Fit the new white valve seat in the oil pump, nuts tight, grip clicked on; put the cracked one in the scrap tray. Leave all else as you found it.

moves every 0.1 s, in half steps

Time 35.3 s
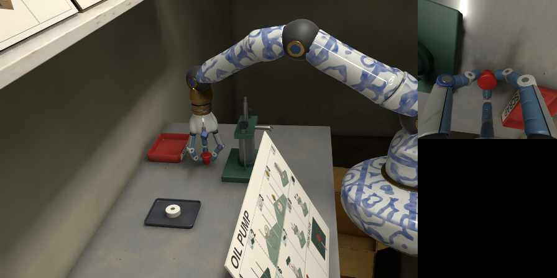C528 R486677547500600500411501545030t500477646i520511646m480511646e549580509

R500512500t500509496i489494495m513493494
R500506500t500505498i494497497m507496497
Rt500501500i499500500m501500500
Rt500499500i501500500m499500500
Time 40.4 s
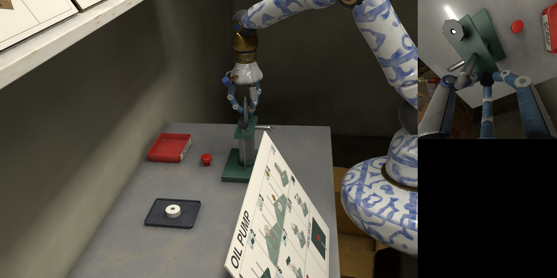C528 R519641549500600500463500593021t500481646i515510645m484509646e577550499

R500498500500420500500
R500498500500416500500t500518491i481486488m521487487
R502498502500416502500t500520489i478485485m524486484
R502498502500418502500t500522488i476483483m526484482
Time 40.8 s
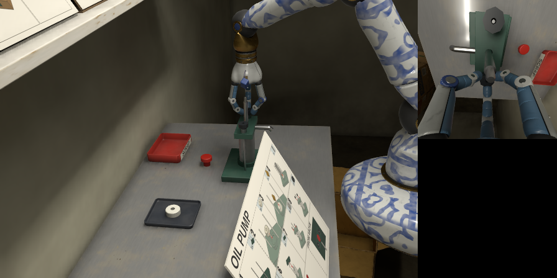C528 R519641549500600500416500555020t500481646i515510645m485509645e579549501

R502498500500416500500
R500498500500420500500t500518491i480487487m520487487
R500498500500448500500t500507497i492495496m508495496
R502498502500480500500t500499500i501500500m499500500
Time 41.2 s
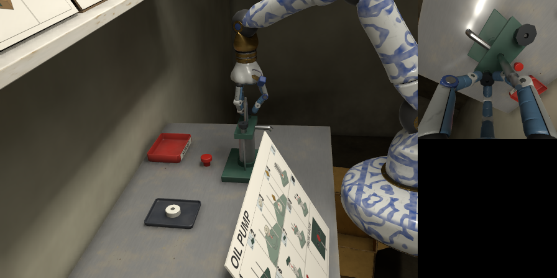C528 R519641549500600500401500512021t500481646i516510646m485510646e580549504

Rt500499500i501500500m499501500
Rt500498500i501500500m499501500
R500500500t500498500i501500500m498501500
Rt500495500i503502500m495502500
Ri505502500m495502500
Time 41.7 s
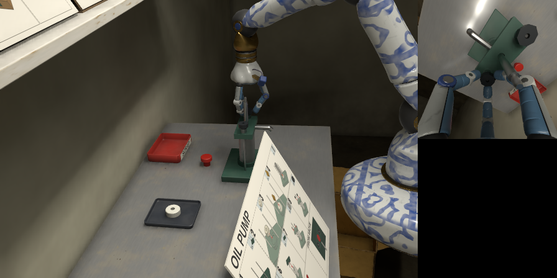C528 R519641550500600500401500512030t500477646i519512646m481512646e580549504

Rt500496500
Rm497501500
Rt500497500i502501500m497501500
R500498500500514500500t500495500i504502500m495503500
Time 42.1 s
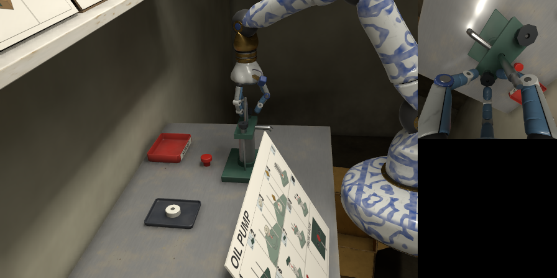C528 R519641549500600500401500513038t500473646i523514646m477513646e580549504

R500496500500528500500
R500498500500534500500
R500500500500532500500
R500500500500522500500
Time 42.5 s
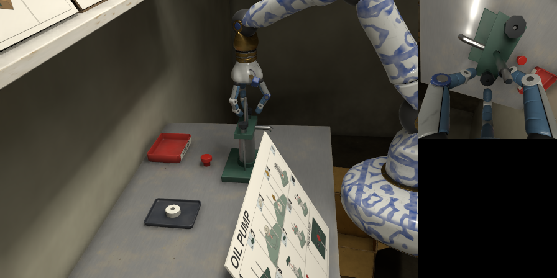C528 R519640549500600500406500535046t500469646i527515646m474516646e580549503

hold
hold
R486500505
R475500510
